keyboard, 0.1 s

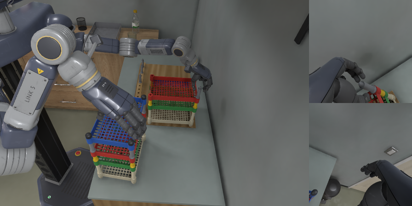R -71 420 347, 0 100 0, 95 0 -30, 96, tips 15 -12 123, 21 106 124, 4 106 125, -13 107 122, -28 104 102. L 243 658 765, 1 100 0, -100 1 5, 32, tips 15 -23 125, 24 -70 126, 6 -70 125, -10 -40 65, -21 -39 59. Base. Camera 945, 3 71 71, 100 -4 0

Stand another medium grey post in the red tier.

L> r2
